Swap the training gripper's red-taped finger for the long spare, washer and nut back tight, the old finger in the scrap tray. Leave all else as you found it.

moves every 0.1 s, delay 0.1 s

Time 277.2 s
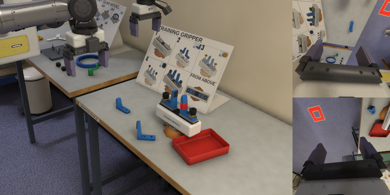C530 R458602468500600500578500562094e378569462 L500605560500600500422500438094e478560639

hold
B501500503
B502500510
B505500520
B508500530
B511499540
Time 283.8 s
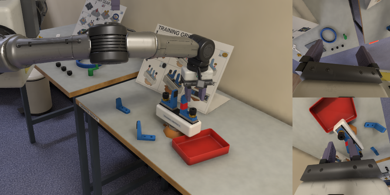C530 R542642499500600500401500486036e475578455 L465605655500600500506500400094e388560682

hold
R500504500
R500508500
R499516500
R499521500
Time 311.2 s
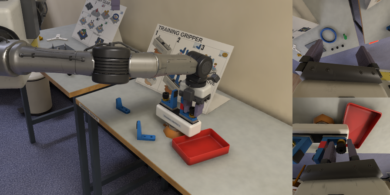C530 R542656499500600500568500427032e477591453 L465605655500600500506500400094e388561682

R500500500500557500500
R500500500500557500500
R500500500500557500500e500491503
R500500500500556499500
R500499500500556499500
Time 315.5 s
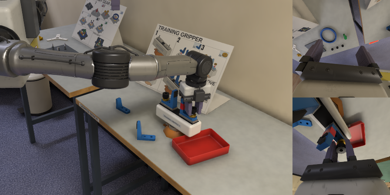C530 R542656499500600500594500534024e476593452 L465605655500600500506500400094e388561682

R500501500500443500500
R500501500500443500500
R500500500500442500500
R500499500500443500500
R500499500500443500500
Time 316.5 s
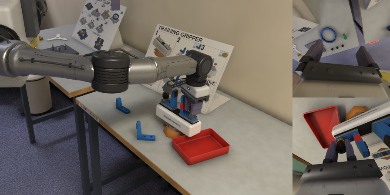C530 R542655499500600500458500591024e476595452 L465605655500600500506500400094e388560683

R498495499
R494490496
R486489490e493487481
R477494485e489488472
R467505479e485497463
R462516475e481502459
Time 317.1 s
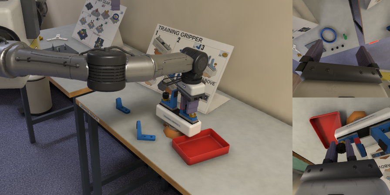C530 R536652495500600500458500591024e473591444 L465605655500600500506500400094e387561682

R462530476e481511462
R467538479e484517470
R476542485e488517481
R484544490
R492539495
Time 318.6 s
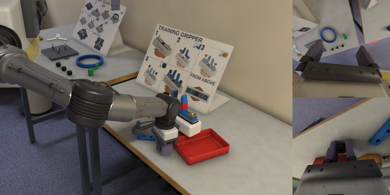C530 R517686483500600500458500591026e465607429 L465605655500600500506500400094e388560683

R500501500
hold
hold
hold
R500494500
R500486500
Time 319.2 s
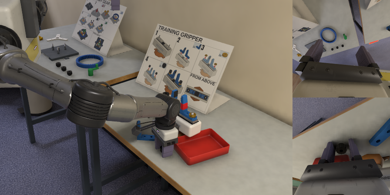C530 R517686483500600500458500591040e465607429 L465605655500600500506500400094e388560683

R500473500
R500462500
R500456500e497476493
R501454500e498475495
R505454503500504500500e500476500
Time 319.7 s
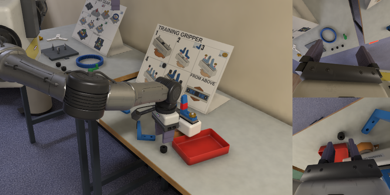C530 R517669483500600500458500591040e464599426 L465605655500600500506500400094e388560683

R511454507500510500500
R521453514500520500500
R531454520500529500500
R538461525500535500500
R540468526500537500500
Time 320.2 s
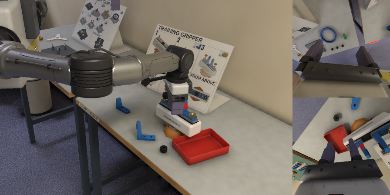C530 R527645489500600500490500600040e467588432 L465605655500600500506500400094e388561682

R535481523500533500500
R527496518500526500500
R516514510500516500500
R508526505500508500500
R503535501
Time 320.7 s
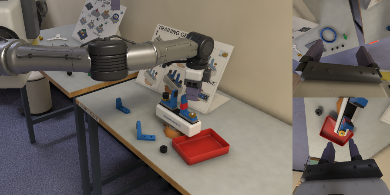C530 R541641499500600500537500593040e475586450 L465605655500600500506500400094e388561682

R501537501e502516503
R500533500500500499500e501514501
R500525500e501511501
R500518499
R500509499
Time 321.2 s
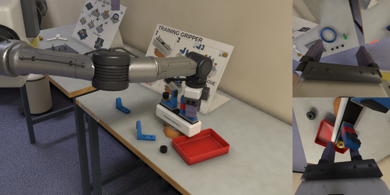C530 R542657499500600500538500592040e476595452 L465605655500600500506500400094e388560683

R500505500
R500501500500500500477
hold
hold
hold
hold
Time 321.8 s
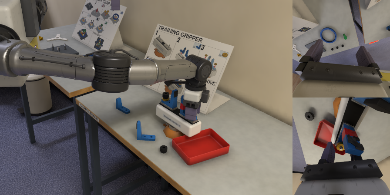C530 R542659499500600500538500592040e477596453 L465605655500600500506500400094e388560683

hold
hold
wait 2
R500500500500500500490
hold
hold
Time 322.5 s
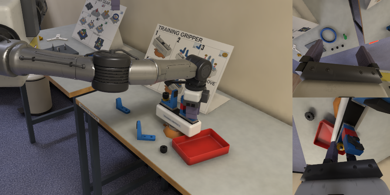C530 R542659499500600500538500592023e476596453 L465605655500600500506500400094e388560683

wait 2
R500494500
R500488500
R500481499
R500479497500502500500
R501484489500509500500
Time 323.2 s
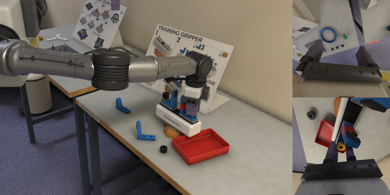C530 R542655499500600500538500592023e476594452 L465605655500600500506500400094e388560683

R501492480500516500500
R501499467500525500500
R501503457500533500500
R502510450500538500500
R502519448500540500500
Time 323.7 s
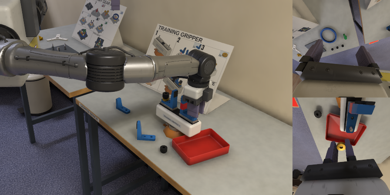C530 R542651486500600500568500573023e473591443 L465605655500600500506500400094e388560683

R501530449500539500500
R501538452500537500500e493515485
R501543460500532500500
R502542469500525500500
R501539480500516500500
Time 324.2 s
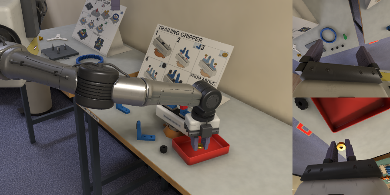C530 R543667460500600500599500513023e469599434 L465605655500600500506500400094e388560683

R500535489499509499500
R500529495
R500523499500501500500
R501515500
R500509500
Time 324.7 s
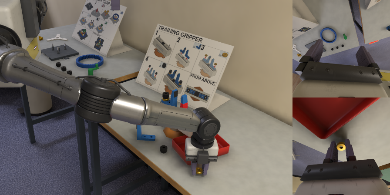C530 R543684454500600500600500497023e469609436 L465605655500600500506500400094e388560683

hold
R500501500500500500517
hold
hold
hold
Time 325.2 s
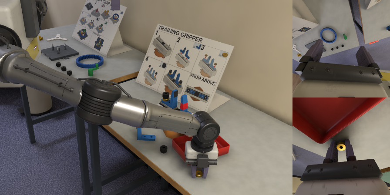C530 R543687454500600500600500496025e469610437 L465605655500600500506500400094e388560683

hold
hold
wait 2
R500494500
R500487500
R500475502500499500500
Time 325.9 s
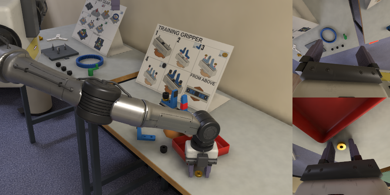C530 R543685454500600500600500497040e469610437 L465605655500600500506500400094e388560683

R499465506500497500500
R498458516500494500500
R496456527500490500500
R494456539500486500500
R492456547500483500500
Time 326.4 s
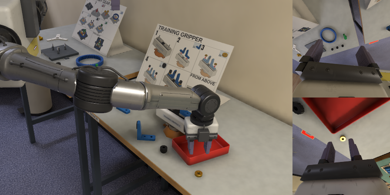C530 R542665463501600500600499508040e468599433 L465605655500600500506500400094e388560683

R492455552500481501500e506472515
R492456554500481501500
R492459554500481501500
R491464553500481500500
R492475548500482500500
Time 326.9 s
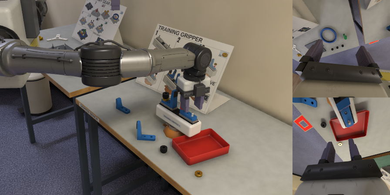C530 R538643490500600500591500541040e472586441 L465605655500600500506500400094e388561682

R493486541500484500500
R495500531500488501500
R497511522500492501500
R498523511
R499529504
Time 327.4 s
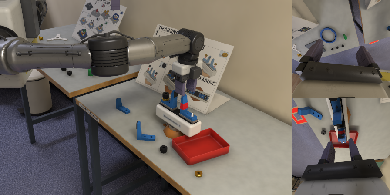C530 R535641508500600500579500561040e475584452 L465605655500600500506500400094e388561682

R500529501
R500523500
R500515500
R500510500
hold
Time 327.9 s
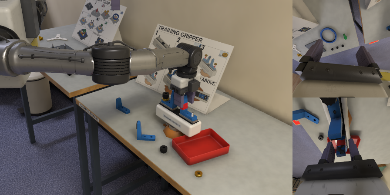C530 R535653508500600500580501561040e476591453 L465605655500600500506500400094e388561682

R500501500500499500470
hold
hold
hold
hold
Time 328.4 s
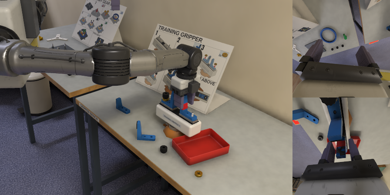C530 R535653508500600500579501561036e477591453 L465605655500600500506500400094e388561682

hold
hold
hold
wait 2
R500493500
R500486500
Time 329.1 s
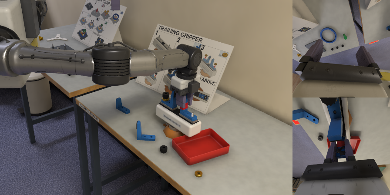C530 R535653508500600500579501561021e477591453 L465605655500600500506500400094e388561682

R501475500
R501470499500502500500e497481498
R504474496500509500500
R507484493500518500500
R511493489500529500500
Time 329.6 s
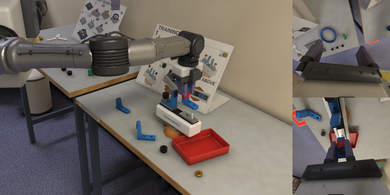C530 R536641507500600500584500554021e476584453 L465605655500600500506500400094e388560683

R515497485500538500500
R517500482500543500500
R518501481500544499500
R518504481500545499500
R518510482500546500500
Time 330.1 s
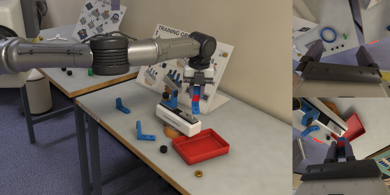C530 R544640498500600500599500485021e476585454 L465605655500600500506500400094e388560683

R518521482500546500500
R518531482500545499500
R516537483499542499500
R515538484499538500500
R512534488500529500500
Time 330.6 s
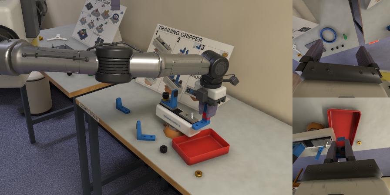C530 R553654489500600500557500418021e478593459 L465605655500600500506500400094e388560682

R508527492500520499500
R504518496500510499500
R502510498500504500500
R501505500
hold
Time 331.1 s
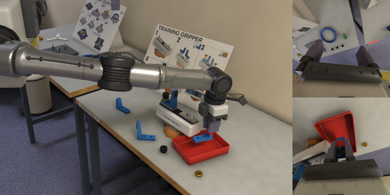C530 R556665486500600500533500406021e479602465 L465605655500600500506500400094e388560682

hold
hold
R500504501
R501509501
R501517501500500499500
R501522501
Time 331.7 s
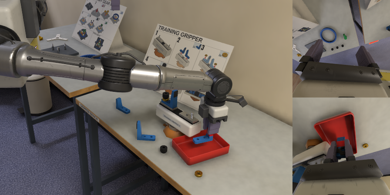C530 R557667486500600500534500406021e479604466 L465605655500600500506500400094e388560682

R501522501
R501518501
R501512500
R500507500
R500503500
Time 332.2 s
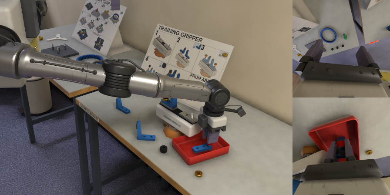C530 R557677486500600500534500406021e479611471 L465605655500600500506500400094e388560682

R500501500500500500519
hold
hold
hold
hold
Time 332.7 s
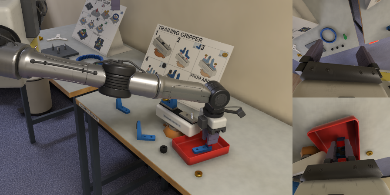C530 R557677486500600500534500406025e479611472 L465605655500600500506500400094e388560682

hold
hold
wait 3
R500494500
R500486500
R501474499
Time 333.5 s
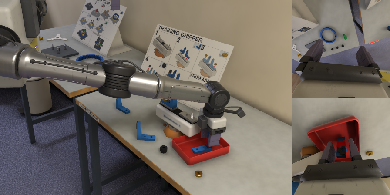C530 R557677487500600500534500406040e479610471 L465605655500600500506500400094e388560683

R500464500
R497457500
R493456502500502500500e499466478
R483461504500504500500e495464471
R473469508500506501500
